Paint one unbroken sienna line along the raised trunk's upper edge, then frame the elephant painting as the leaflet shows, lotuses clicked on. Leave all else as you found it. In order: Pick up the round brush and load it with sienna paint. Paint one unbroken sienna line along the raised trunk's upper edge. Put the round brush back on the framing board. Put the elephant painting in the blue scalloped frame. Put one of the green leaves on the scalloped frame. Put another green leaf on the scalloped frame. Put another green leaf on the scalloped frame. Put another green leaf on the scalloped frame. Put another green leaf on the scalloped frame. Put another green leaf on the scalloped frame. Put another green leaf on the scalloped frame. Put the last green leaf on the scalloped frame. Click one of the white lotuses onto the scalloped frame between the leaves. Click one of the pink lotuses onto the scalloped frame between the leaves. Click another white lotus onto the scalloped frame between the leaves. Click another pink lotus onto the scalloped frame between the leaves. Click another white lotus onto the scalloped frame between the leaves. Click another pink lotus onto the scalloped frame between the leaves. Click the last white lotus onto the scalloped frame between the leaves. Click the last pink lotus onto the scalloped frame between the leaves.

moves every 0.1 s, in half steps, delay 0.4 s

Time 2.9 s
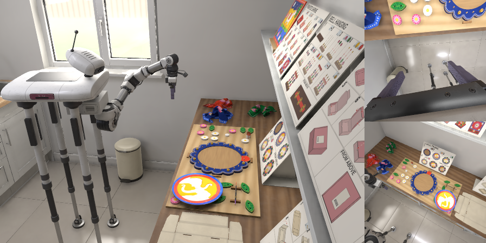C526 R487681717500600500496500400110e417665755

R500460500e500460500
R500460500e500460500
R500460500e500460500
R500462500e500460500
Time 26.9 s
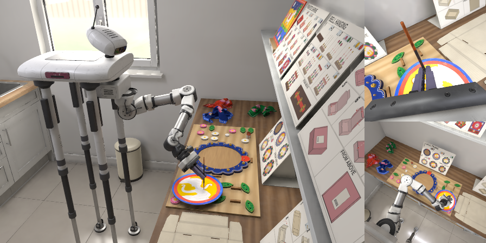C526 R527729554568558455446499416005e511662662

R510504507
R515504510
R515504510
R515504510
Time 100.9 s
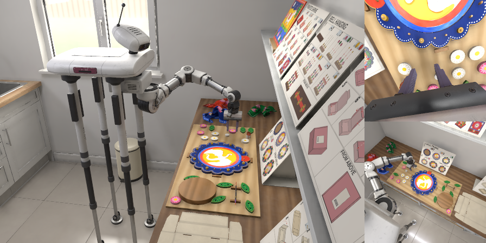C526 R580734686500600500402500521045e511655742

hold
R490504515500500500507
R479510533
R468516556
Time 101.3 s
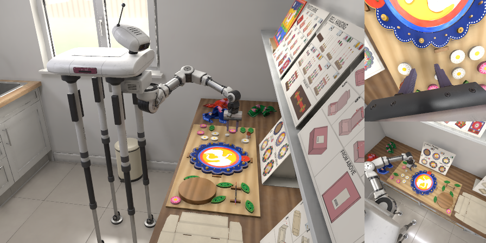C526 R580734686500600500402500521045e511655742

R462520570e448500541
R456522581e440500544
R453522581500498500500e437500541
R453524581e435506540
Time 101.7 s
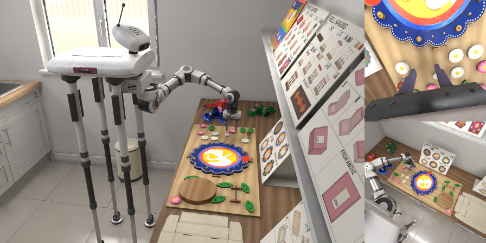C526 R578735689500600500402500520052e508655744

R453524581e437506535
R453524581e437508532
R453524581501498501500e439506528
R454522580e439508525
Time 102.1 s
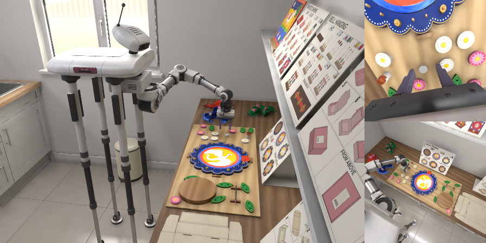C526 R570739704500600500402500520052e496656753

R456522575e439508523
R463518563e450506517
R473514547
R485508525
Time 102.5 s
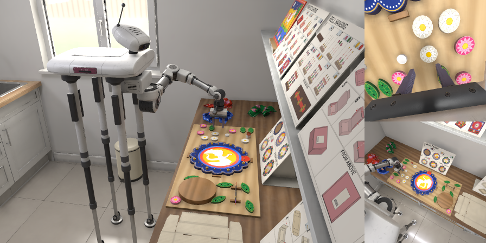C526 R560744721500600500402500519052e483657760

hold
R500500500
hold
hold
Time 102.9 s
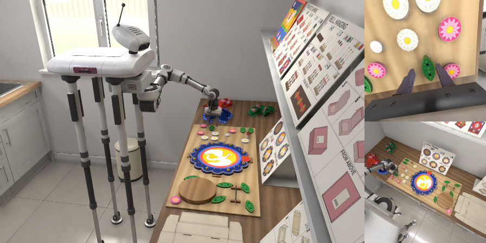C526 R553747734500600500402500519052e473658764

hold
hold
hold
hold
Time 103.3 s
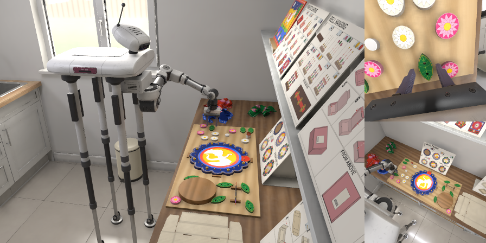C526 R552748735499600500402499519052e472659764

R499498499
hold
hold
hold
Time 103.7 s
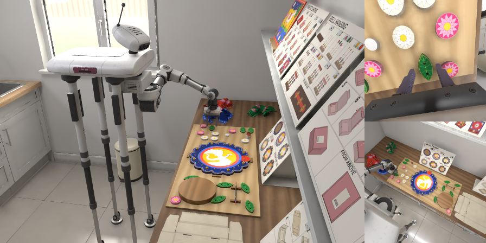C526 R552748735499600500402499519052e472659764

hold
hold
hold
hold
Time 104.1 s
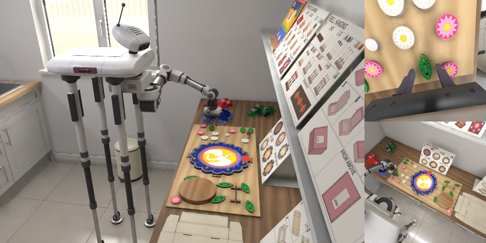C526 R552748735499600500402499519052e472658764

hold
hold
hold
hold
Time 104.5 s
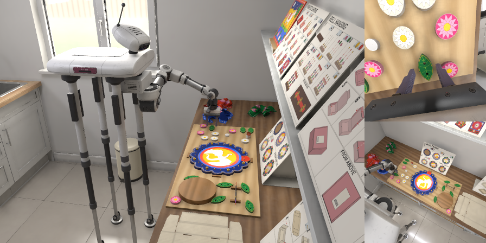C526 R552748735499600500402499519052e472658764

hold
hold
hold
hold
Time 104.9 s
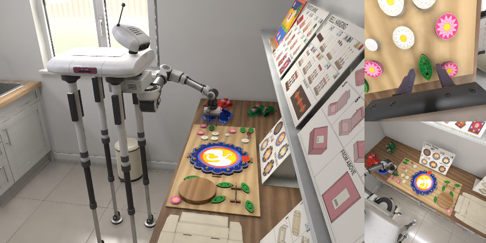C526 R552748735499600500402499519052e472658764

R501512501
R501526501
R501532501
R500530500
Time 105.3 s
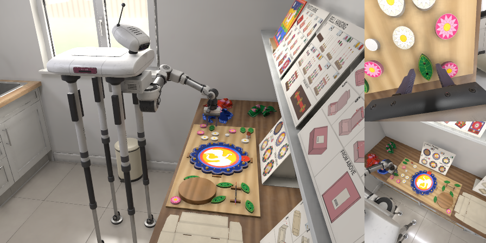C526 R552748735499600500402499519052e472658764

R500518500
hold
hold
R500500500500500500481
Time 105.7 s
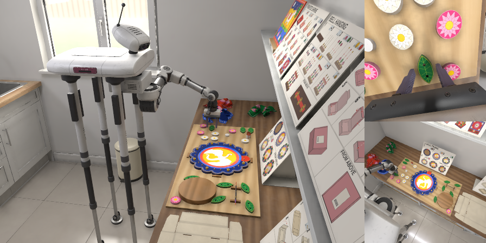C526 R552752735499600500402499519052e473662765

hold
hold
hold
hold
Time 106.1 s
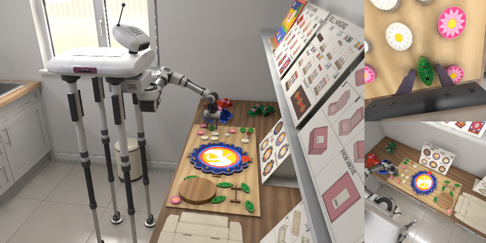C526 R552754735499600500402499519052e473663765

hold
R500498500500500500493
R500484500500500500504e502486496
R499466496e496478496
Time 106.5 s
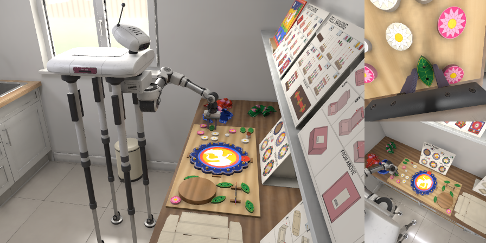C526 R552754735499600500402499519039e473663765

R496448482500506500500e492466494
R490442460500514500500e493464493
R482458435500524500500e500470492
R475480410499530501500e512482492
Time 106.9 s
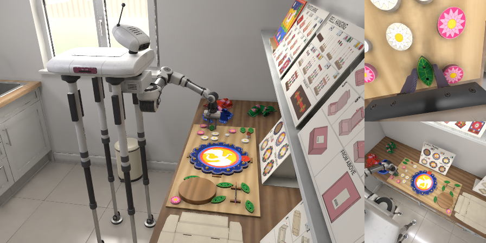C526 R552752735499600500402499519039e473660764

R473496399499534501500e524490491
R473498396500536500500e531494489
R471500397500536500500e537496487
R473500396500536500500e544498485
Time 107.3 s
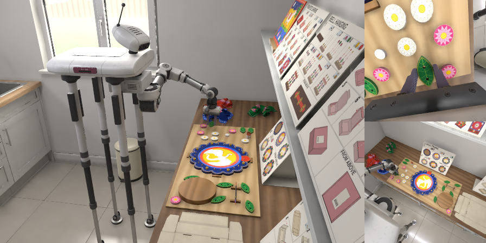C526 R550743728500600500404500527039e472655763

R473500396499536501500e551498481
R473500396499536501500e557502479
R471500397499536501500e561500472
R473500399500534500500e566502468
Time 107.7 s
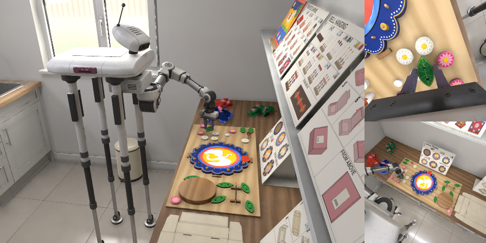C526 R544742705500600501415499553039e480653760

R475504405500530500500e567504466
R477508415499526499500e563510465
R483514436497518500500e550510469
R488520459
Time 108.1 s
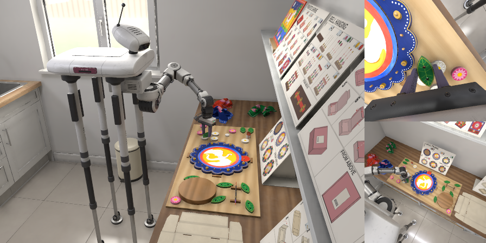C526 R538742684499600500431499573039e493653754

R495514480500502500500
hold
hold
hold
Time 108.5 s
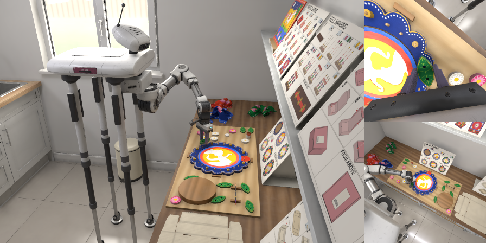C526 R534744669500600500444500583039e504655748

hold
hold
hold
hold
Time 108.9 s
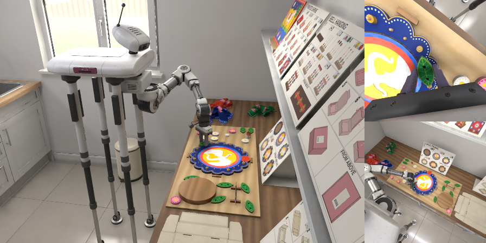C526 R533746667500600500444500583039e505655747

hold
hold
hold
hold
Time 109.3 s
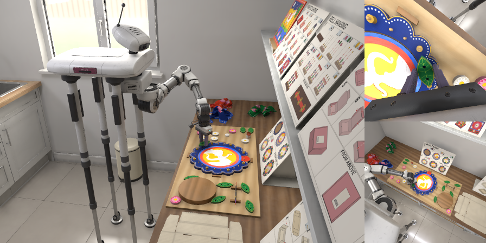C526 R533746667500600500444500583039e505655747

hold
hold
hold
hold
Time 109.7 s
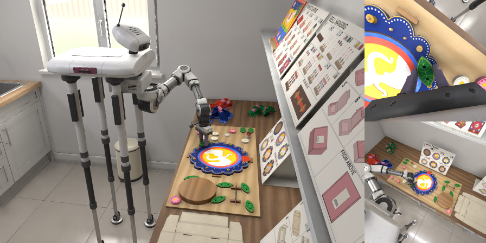C526 R533746667500600500444500583039e505655747

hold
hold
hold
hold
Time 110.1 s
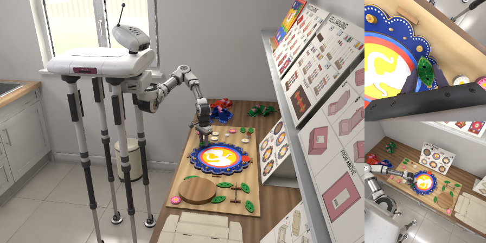C526 R533746667500600500444500583039e505655747

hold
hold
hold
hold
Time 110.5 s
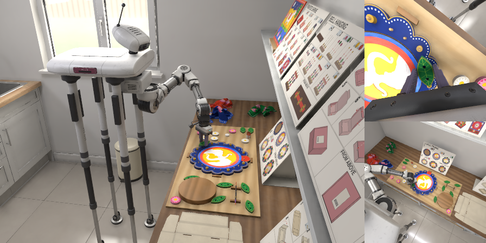C526 R533746667500600500444500583039e505655747

R500502500
R500506500499500501500
R500510500
R500512500
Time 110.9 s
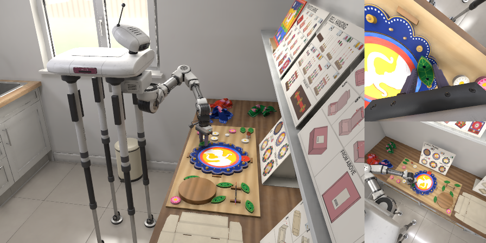C526 R533746667500600500444500583039e505655747

R500514500
R500514500
R500512500
R500510500
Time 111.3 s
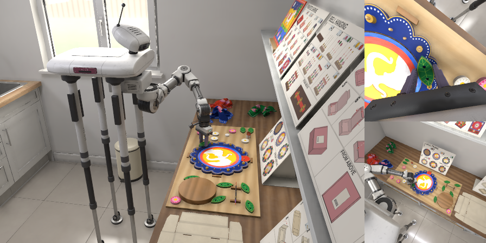C526 R533747667499600500444500583039e505656748

R499510501
R499508501
hold
R500502500
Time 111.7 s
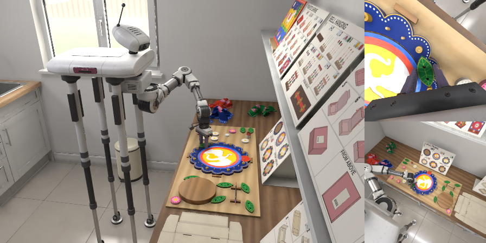C526 R533750667499600500444500583039e506658747

hold
hold
hold
hold
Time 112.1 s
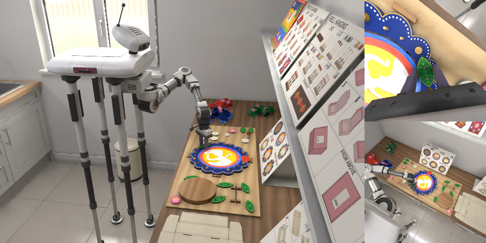C526 R533751667500600500444500583039e506659747

hold
hold
hold
hold
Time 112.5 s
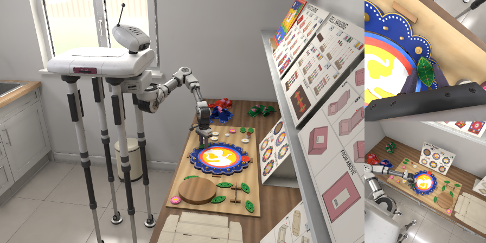C526 R533751667499600500444500583039e506659747

hold
hold
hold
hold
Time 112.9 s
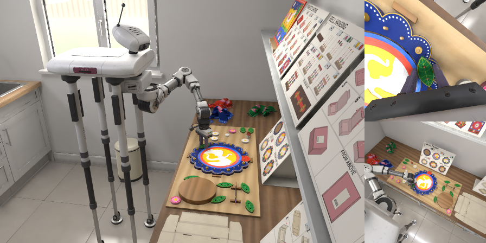C526 R533751667499600500444500583039e506659747

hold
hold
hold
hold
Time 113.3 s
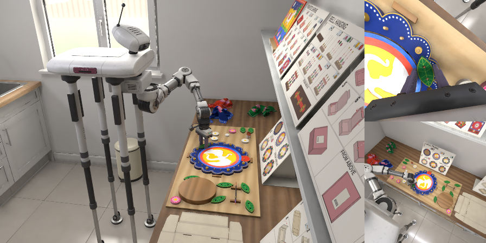C526 R533751667499600500444500583039e506659747

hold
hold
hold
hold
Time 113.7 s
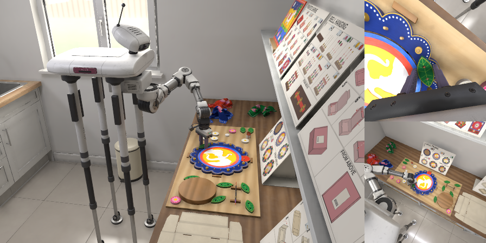C526 R533751667499600500444500583039e506659747

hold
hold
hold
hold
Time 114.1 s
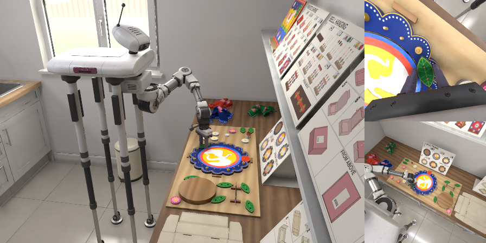C526 R533751667499600500444500583039e506659747

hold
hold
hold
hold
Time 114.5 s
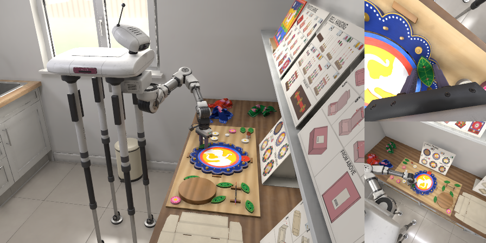C526 R533751667499600500444500583039e506659747

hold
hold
R500502500499500501510
hold
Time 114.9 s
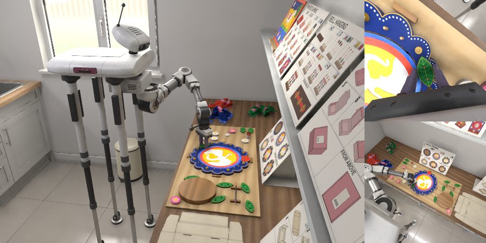C526 R533751667499600500444500583039e506659747

hold
hold
hold
hold
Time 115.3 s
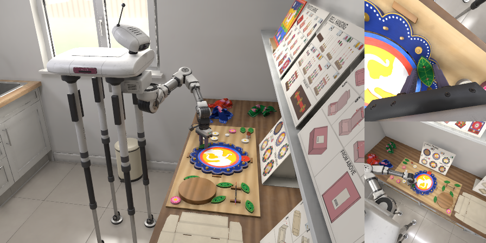C526 R533751667499600500444500583039e506659747

hold
R501490501
R503474503500500500495
R518460516500494500500
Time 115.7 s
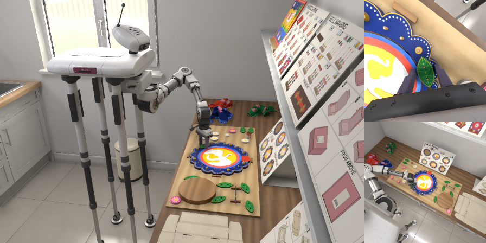C526 R533751667499600499444500583049e506659748

R537454533500486500500e473472509
R561466552500478500500e471480513
R575484564501474499500e478494512
R580498570500472500500e486506511
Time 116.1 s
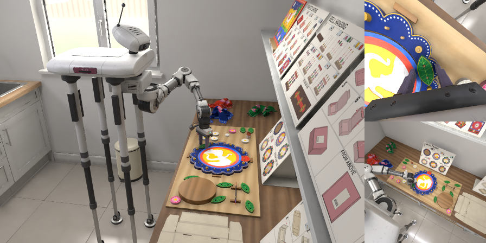C526 R533749667499600499444500583049e505658748

R582502571500472500500
R582500571501472499500
R582500571501470499500
R582500571501470499500e509510497
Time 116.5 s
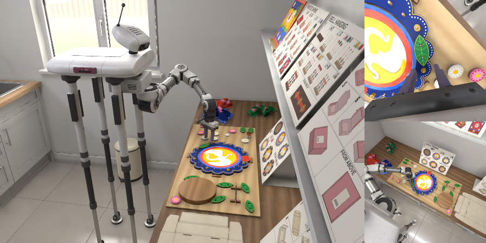C526 R544742677499600499433500574044e500655751

R583502570501470499500e516510493
R583500570501472499500e519510491
R582500571500472500500
R582500571503472500500
